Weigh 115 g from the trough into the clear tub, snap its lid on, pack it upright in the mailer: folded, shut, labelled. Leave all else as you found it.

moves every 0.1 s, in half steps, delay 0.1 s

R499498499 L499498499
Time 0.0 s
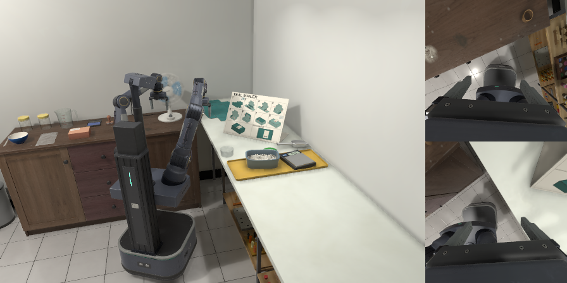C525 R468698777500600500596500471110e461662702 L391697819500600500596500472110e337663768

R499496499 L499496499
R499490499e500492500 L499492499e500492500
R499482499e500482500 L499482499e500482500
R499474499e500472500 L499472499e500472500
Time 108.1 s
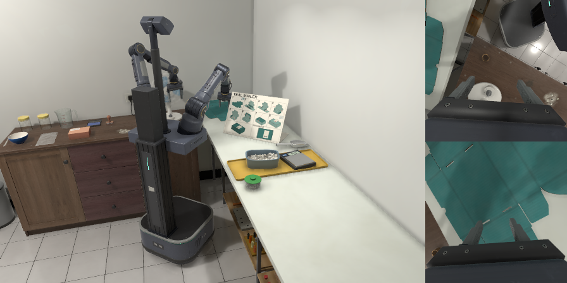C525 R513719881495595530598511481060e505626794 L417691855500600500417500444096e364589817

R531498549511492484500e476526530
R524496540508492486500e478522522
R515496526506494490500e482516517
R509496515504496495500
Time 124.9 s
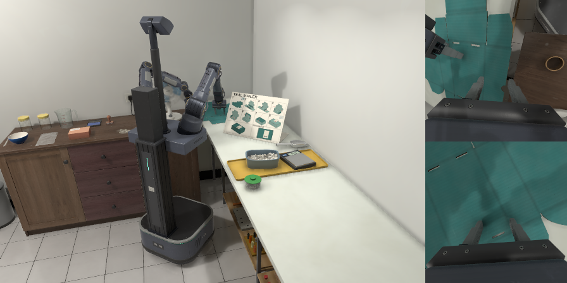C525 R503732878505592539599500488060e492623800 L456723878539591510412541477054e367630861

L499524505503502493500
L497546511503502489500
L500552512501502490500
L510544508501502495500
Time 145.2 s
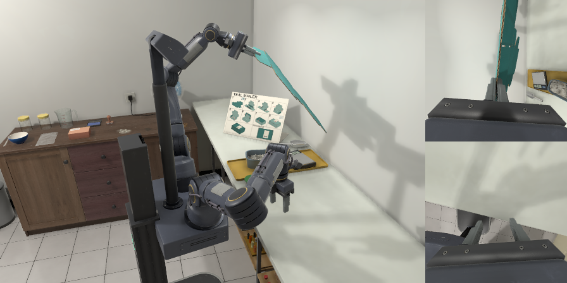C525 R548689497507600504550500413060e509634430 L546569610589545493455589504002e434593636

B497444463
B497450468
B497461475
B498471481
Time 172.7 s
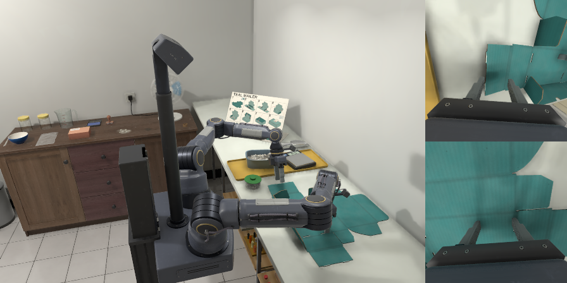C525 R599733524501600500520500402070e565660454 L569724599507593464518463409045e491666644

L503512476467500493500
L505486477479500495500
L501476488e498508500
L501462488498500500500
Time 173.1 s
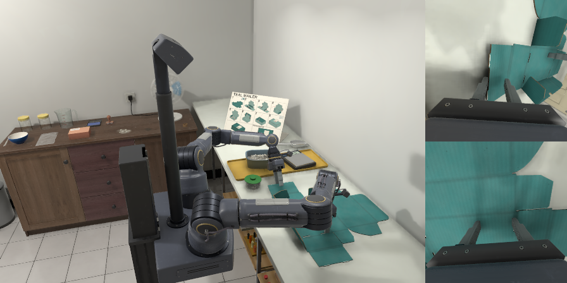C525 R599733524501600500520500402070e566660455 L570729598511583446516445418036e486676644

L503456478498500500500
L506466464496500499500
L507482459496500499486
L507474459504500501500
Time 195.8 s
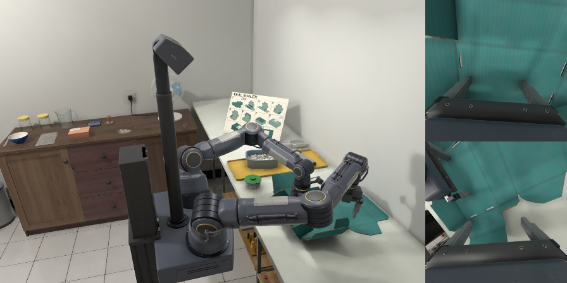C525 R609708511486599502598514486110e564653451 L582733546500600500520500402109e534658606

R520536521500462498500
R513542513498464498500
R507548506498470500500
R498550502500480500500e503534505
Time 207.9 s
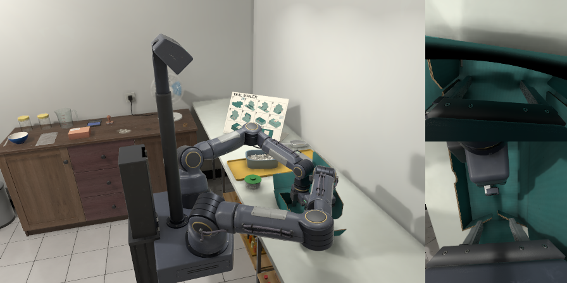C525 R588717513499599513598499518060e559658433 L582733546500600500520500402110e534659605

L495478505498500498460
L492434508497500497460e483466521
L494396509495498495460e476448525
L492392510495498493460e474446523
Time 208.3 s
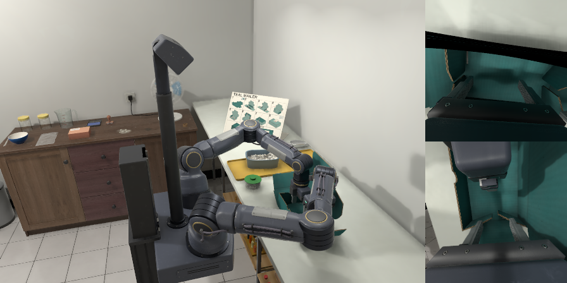C525 R588717513499599513598499518060e559658433 L581725547502600499520498402094e532655607

L493402523494498490460e464448535
L491420541490498488464e452460551
L491436568487496483500e433470571
L489450584486496478500e416482582
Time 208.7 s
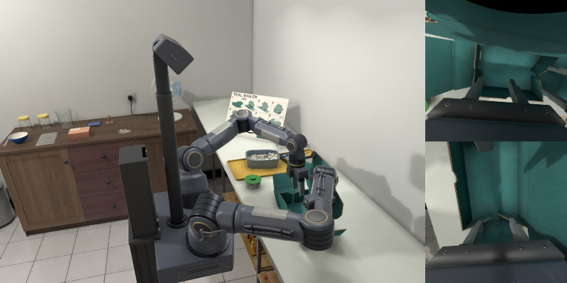C525 R588717513499599513598499518060e559658433 L580707552509599494521493403055e524645615

L489462596485496476500e405494583
L490472598484496478500e400506580
L493486597484494478500e402518570
L494498599484494478500e402530562
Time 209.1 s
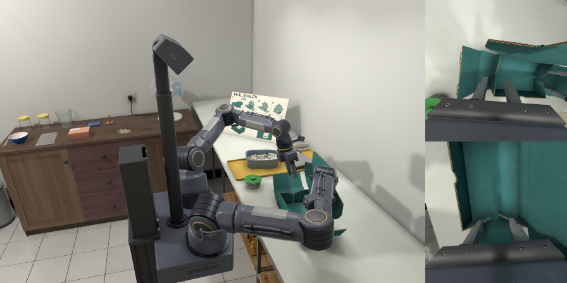C525 R588717513499599513598499518060e559658433 L577698573527595483522477405036e505643632

L496506602487496477500e404542554
L498510602487496477500
L497514598484494478500
L499520588484494478500e422562528
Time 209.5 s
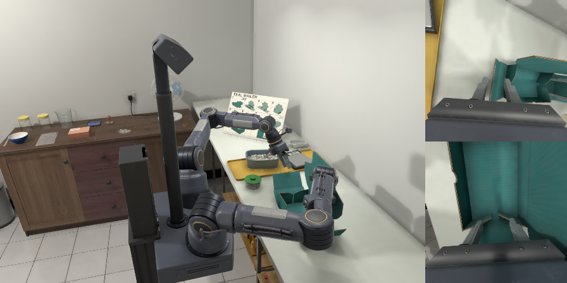C525 R588717513499599513598499518060e559658433 L577699592541588475520465409036e484650644

L508542563484496478500e442580520
L517564535486496479500e467584511
L523586509486494479500e477592503
L524588495488496481500e486590497
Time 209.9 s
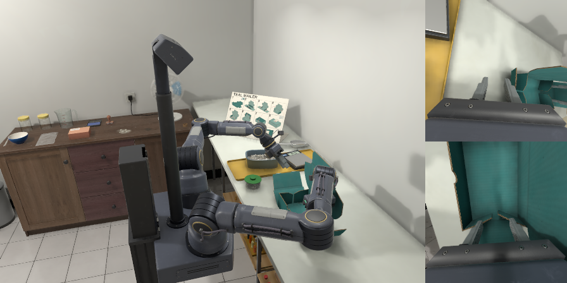C525 R588717513499599513598499518060e559658433 L578708606555577467517452414036e472666649

L514558491492498488500e495560495
hold
hold
L500498498
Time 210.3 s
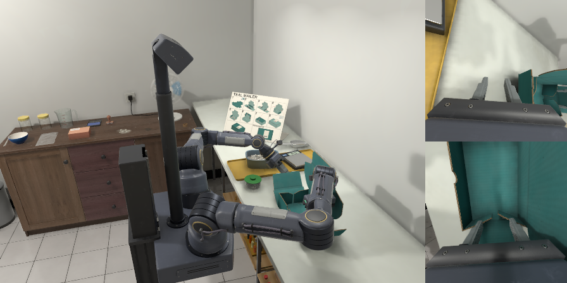C525 R588717513499599513598499518060e559658433 L582720606563569464514445418036e470678648

L501500494500500500506
L505502477490500498500
L510504457478502497518
L512502445470502495500
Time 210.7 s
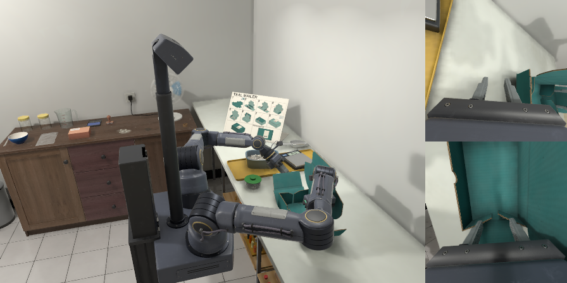C525 R588717513499599513598499518060e559658433 L582720603563567461513441420036e470679648

L512496439466502495526e507560485
L509488434468500495500e507554485
L509482430472500496500e513540487
L510480426484500497500e524512493
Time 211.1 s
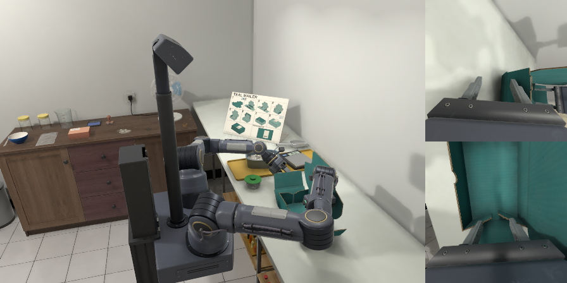C525 R588717513499599513598499518060e559658433 L585719590565554447510424435064e472690645

L509482430494500499500e533488497
L508484436e535478500
L506488446500500500503e531480499
L505488452e530484496
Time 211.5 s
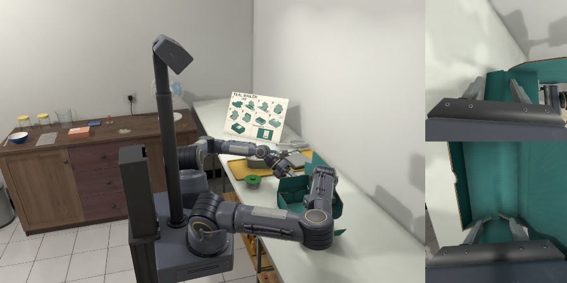C525 R588717513499599513598499518060e559658433 L587716577565551444510421439063e478689644

L506488454
L506492456502500500500
L505494458506502501496
L503496470516502502500
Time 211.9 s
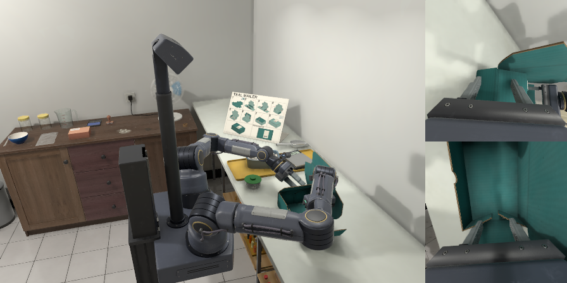C525 R588717513499599513598499518060e559658433 L588714569565551444510421439066e484685644

L500502480526500504500
L499510485532500505510e543456489
L501518488538500506503e549460484
L501524488541500507500e556460478
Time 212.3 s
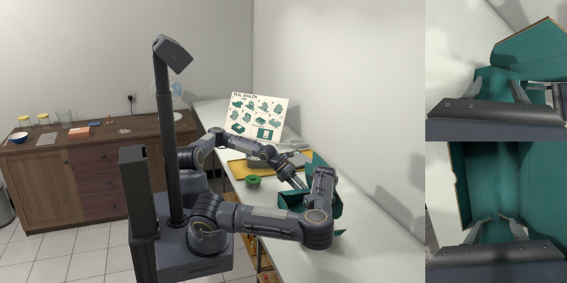C525 R588717513499599513598499518060e559658433 L589715564564562455511434426062e492677642

L500524490541500507496
L501524494541500507500
L500522498541500507491
L500524500541500507500
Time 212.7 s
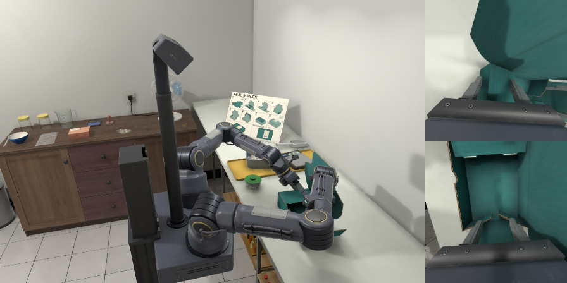C525 R587717513498599513598499518060e559658433 L589719562561574472514456411063e503668638

R497520497 L498526500539500507493
L499526504540500505500e550480460
R497518497 L497524503538500506493e548486458
R497512497 L499524506530500505500e536490467
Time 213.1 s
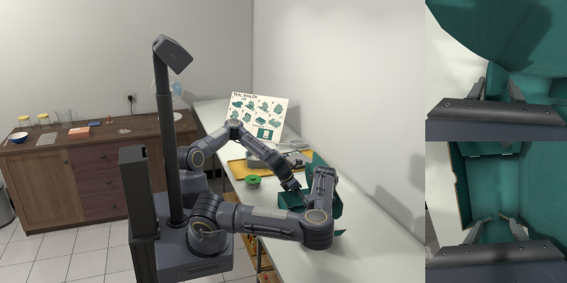C525 R587717513498599513598499518060e559658433 L589724562558581495515484402051e514662630

R496504499 L499522506520500504493e523500479
R496498499 L496518509
R496492499 L494512507502500500490
R496488499 L496506509500500500490
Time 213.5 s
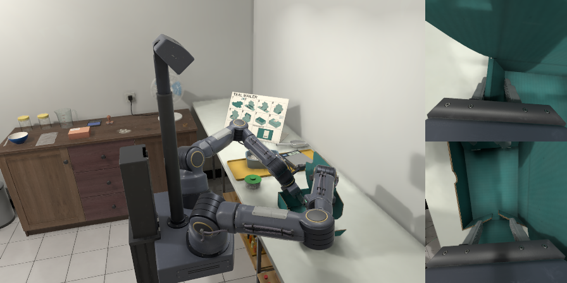C525 R587716513498599512598500518060e559657433 L589728564555583508515500401037e519661625

R496488501 L496498509500500500490
R498492500 L497498514496500499490
R498496500 L497498514492500498491
L498496510490500498491
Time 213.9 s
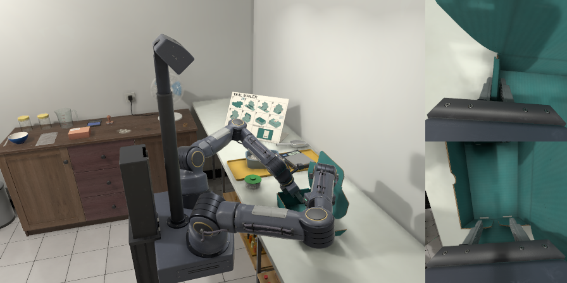C525 R587714513498599512598500518060e559656433 L589729567555583507515498401011e517661627

L500496502490500498495
R498498500 L498498500490500498495
hold
L498500500504500499500
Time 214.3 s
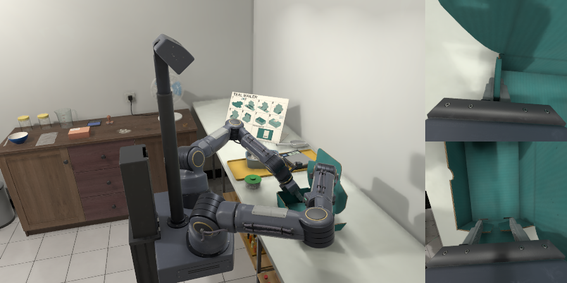C525 R587714513498599512598500518060e559656433 L589728567556583502515492401008e514662630

L498500498514500501500
L498500498512500501500
hold
hold
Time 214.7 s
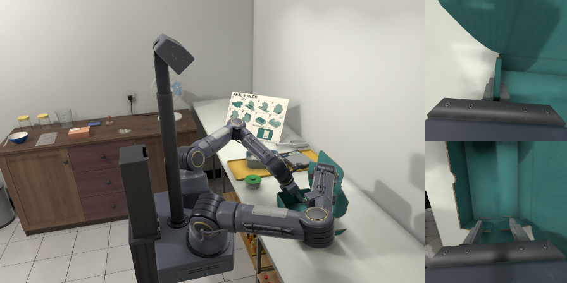C525 R587714513498599512598500518060e559656433 L588728567555583507515499401008e516660628

hold
hold
L500502500502500498509
L500504500
L500512500502500498500
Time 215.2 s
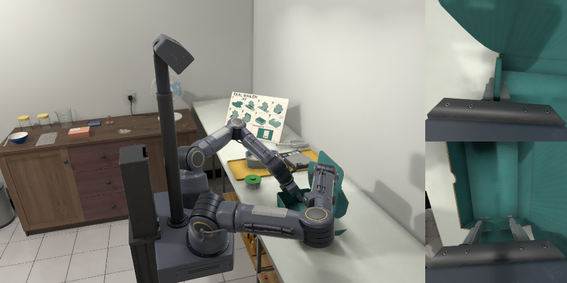C525 R587714513498599512598500518060e559656433 L589729567555583508515500401008e516660627

L498522500
L498530502
L496536501500500500510
L498538502500500498504
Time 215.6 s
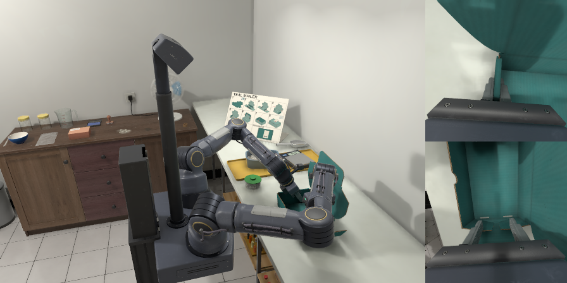C525 R587714513498599512598500518060e559656433 L589730567554584508515500401017e517660627

L499534504
L499534504
hold
L501532504
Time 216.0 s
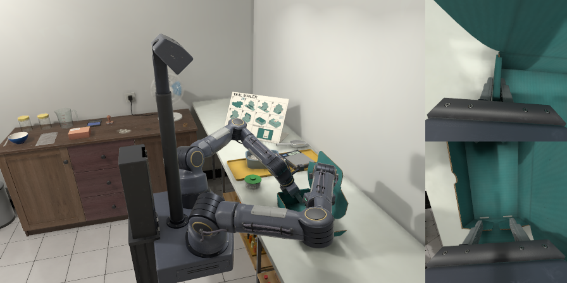C525 R587714513498599512598500518060e559656433 L588730567552585507515500401015e517661627

L501530504
L501518504
L503506505e497516503
L503504505
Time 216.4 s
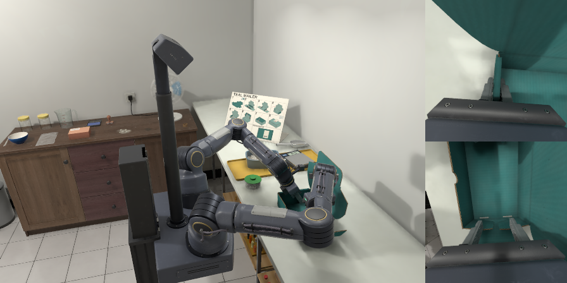C525 R587715513498599512598500518060e559656433 L588730567552585507514500401013e517660626

hold
hold
hold
R492476488504508501476 L498512502501498496497
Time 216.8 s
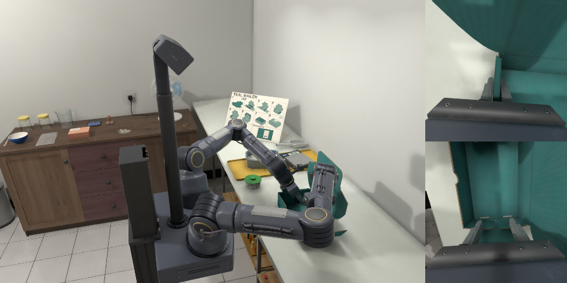C525 R587714513498599512598500518060e559656433 L589730567554584508515500401013e517661627

R487452477508516502500 L498516502501498496496
R487448466512522503500e474484453
R494460464513528505500e471494448 L498516502
R498470463515532505500e469498448
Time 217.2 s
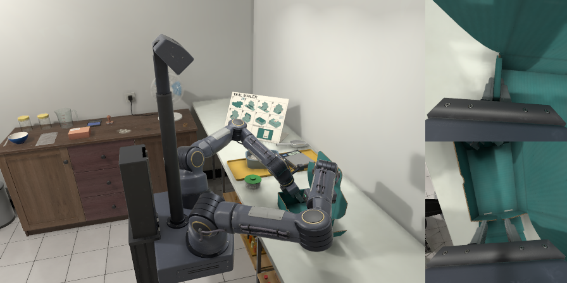C525 R585706508498598518600501506036e555653427 L589730567554584508515500401010e517661627

R500476463516534503500e465498447
R502480466516532503500e466502451
R504482466515530505500e467506456
R505484466513530505500e466506458
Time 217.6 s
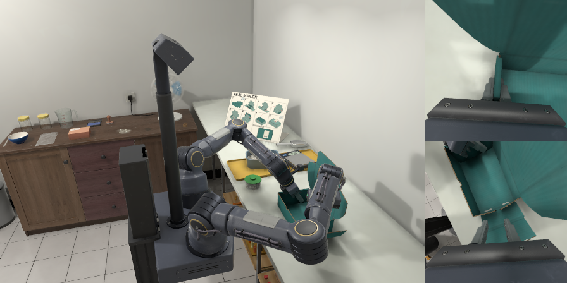C525 R586702501501596528599504485036e548652416 L589730567554584508515500401010e517661627

R505486468514530503500
R507488469514530503500
R507492467516530503500
R509494467516530503500
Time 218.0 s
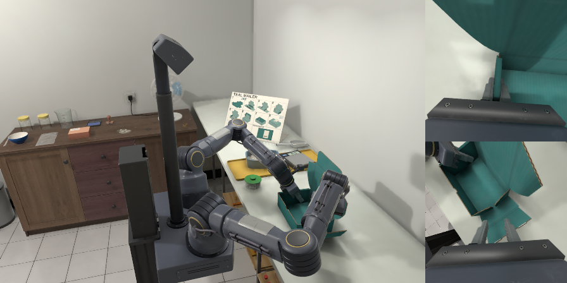C525 R587698493506592539592510461036e541653407 L589730567554584509515500401010e517661627

R511496468515530505500
R513500468515530505500e469516473
R513502468514530503500e467518472
R514504466514530503500e467516474
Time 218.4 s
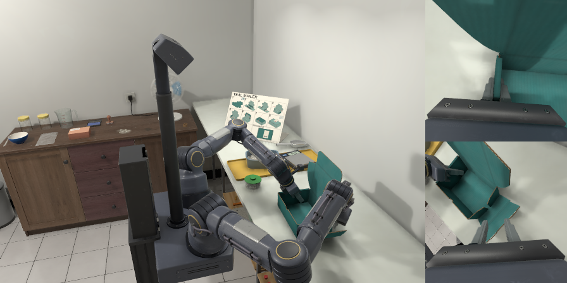C525 R590698486512587547580519443036e533655400 L588730567554584509515500401010e517661627

R516504467514530503500e468516477
R516504467516532503500e464514476
R516504467516532503500e466514478
R516506467515534505500e469520481
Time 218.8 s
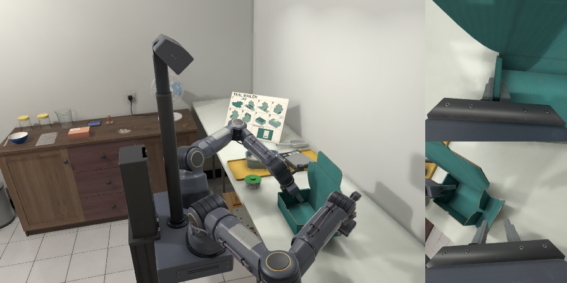C525 R594699478522583552565528429036e526658395 L588730567554584509515500401010e517661627

R517510469515534505500e469522481
R516518473516534503500e469516483
R515522481516530503500e474518486
R513530487514530503500
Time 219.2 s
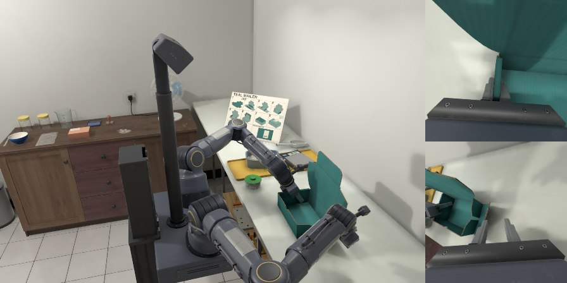C525 R597701473531578555548537420036e519662391 L588730567554584509515500401010e517661627

R513534495514528503500
R511542505514526503500
R512550509514528503500
R512556511514530503500e502528502
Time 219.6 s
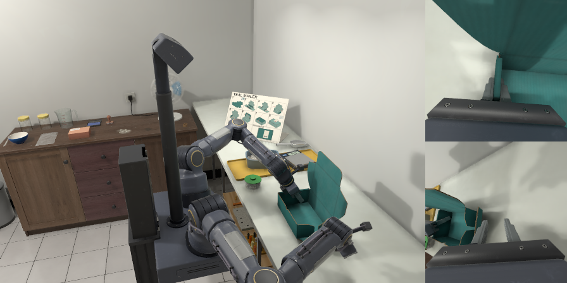C525 R600709471540573555529547417036e516666389 L588730567554584509515500401010e517661627

R510554510512528503500 L499516504499500496497
R506534508508516502500 L499516504499500496509
R501512504
hold
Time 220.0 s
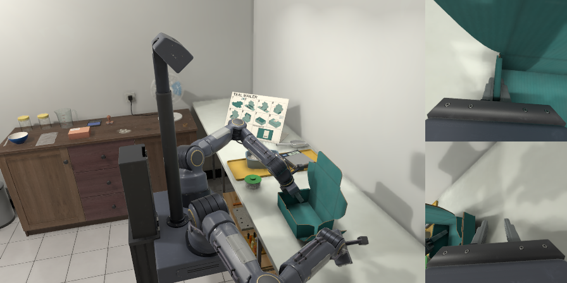C525 R603720473548570553513554417036e517671390 L588730567554584508515500401009e517661627

hold
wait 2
R495502521512502503506
R493506541524502503518
R492502556530500505500
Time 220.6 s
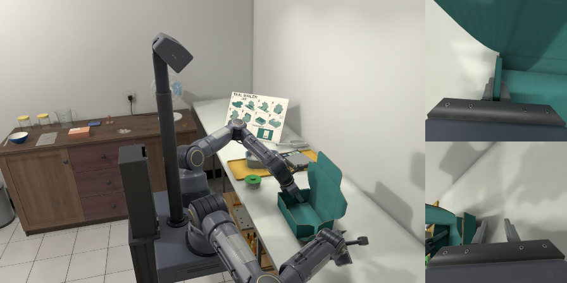C525 R603720473548569554513555417036e517673390 L588730567554584508515500401009e517661627

R491496559532500505528e504556511
R489488565530500505500e507554514
R486482571528500504507
R486480571516498502500
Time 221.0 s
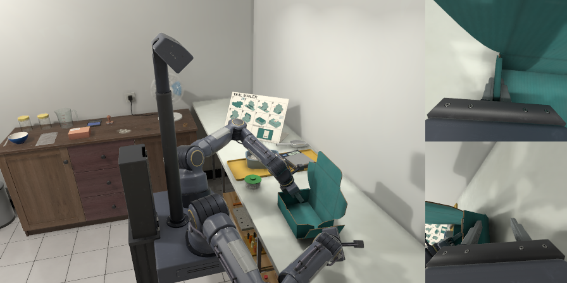C525 R601720487546556569509574433064e518684392 L588730567553584508515500401009e517661627

R487482569e539490519
R488484561e539486519
R490486555
R491486549
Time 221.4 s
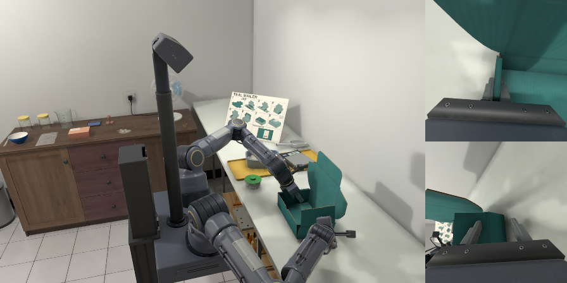C525 R599716501545551573509579439066e525684396 L588730567554584508515500401009e517661627

R492488545
R492492543
R491494539496500499497
R493498529486500497500
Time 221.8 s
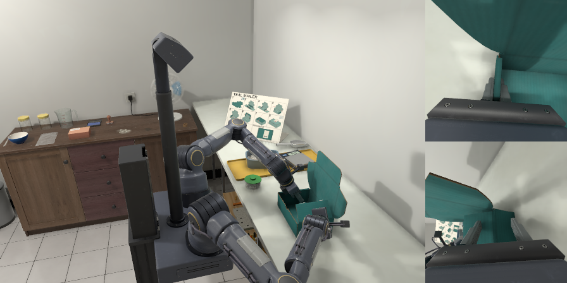C525 R597714509545551573509579439066e531683400 L588730567554584508515500401009e517661627

R496500520474500496500
R497510514466500496503
R497516514461500493500
R497522512459500493500
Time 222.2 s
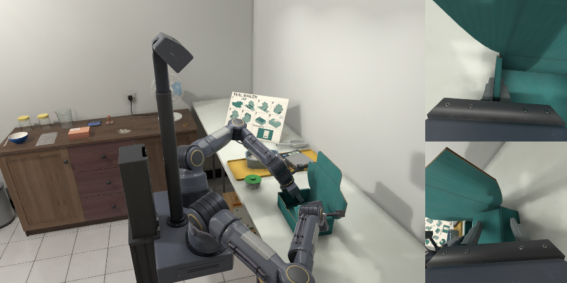C525 R596714515547561564511568428063e539679405 L588730567553584508515500401009e517661627

R498522508458500495500e549466548
R499524506458500495500
R499524504460500495492
R498524500461500493500
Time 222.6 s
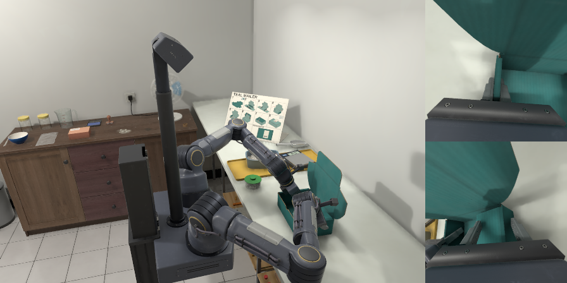C525 R596719517550575544514544411066e549671415 L588730567554584508515500401009e517661627

R498526498459500493484
R498524498458500495500
R498522500462500496492
R499524496472500496500 L500516502501500494500
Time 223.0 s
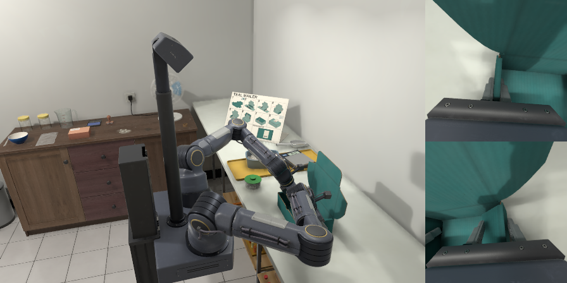C525 R596723516554582521515515402050e557664427 L588730567553584508515500401009e517661627

R497524495482500498494
R500522492e504514509
R500516492498500502487
R500508490
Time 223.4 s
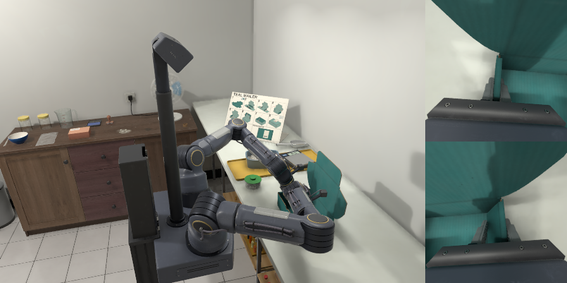C525 R596727515556582508515500401037e560663434 L588730567553584508515500401009e517661627

R497502493502500502490
R500502490504500501490
R500500490506500501492
R500498492510500502493
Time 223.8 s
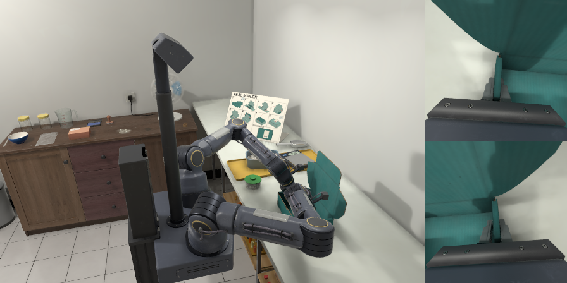C525 R597728513556583509515501401015e559663431 L588730567553584509515500401010e517661627

R498498498512500503495
R498498502514498503495
R497498503516498503500
R497498503508498502500
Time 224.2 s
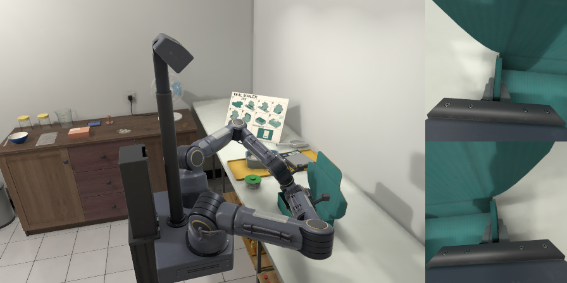C525 R597728511556582510514502401009e558663429 L588730567554584508515500401009e518661627

R497500503502498502500
R497500503500498502500
hold
hold
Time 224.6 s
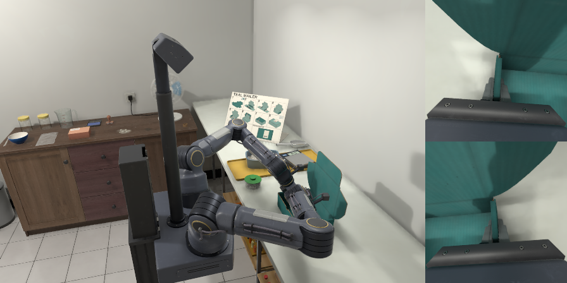C525 R597728511556583509515501401009e558662430 L588730567554584508515500401009e517661627

R498502502500500502509
R497504503
R497514503
R498522502
R498530502500500502500
R498534502500500500510
